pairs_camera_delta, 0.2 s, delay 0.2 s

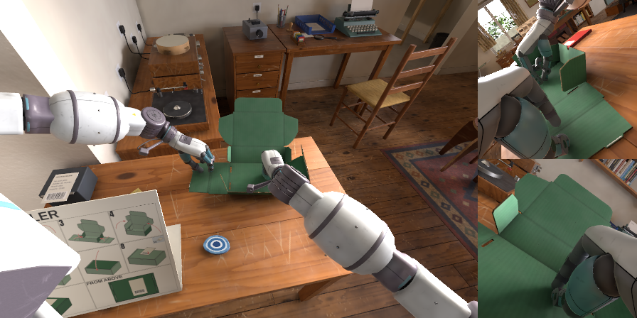R 105 53 807, -1 41 91, -2 -91 41, 0, tips 19 55 150, 24 72 155, 8 54 93. L -135 37 817, 26 67 69, -96 7 29, 4, tips 25 -44 151, 23 -82 155, 9 -55 93. Base. Head 29 48. Camera 1440, 0 -66 -75

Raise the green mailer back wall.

R: position x=-19 y=+15 z=+3 rotation rx=-0.4 ry=+2.5 rz=+3.0 grip=+16 thumb thumb_x=+12 thumb_y=-29 thumb_z=+7 index index_x=+0 index_y=-1 index_z=-1 middle middle_x=+0 middle_y=+0 middle_z=+1 | L: position x=-16 y=-5 z=+10 rotation rx=+0.0 ry=+2.5 rz=+3.0 grip=+28 thumb thumb_x=-9 thumb_y=+28 thumb_z=+4 index index_x=+0 index_y=+0 index_z=+0 | base forward=+0 left=+0 turn_left=+0.0 | head pan=-0.2 tilt=-0.1
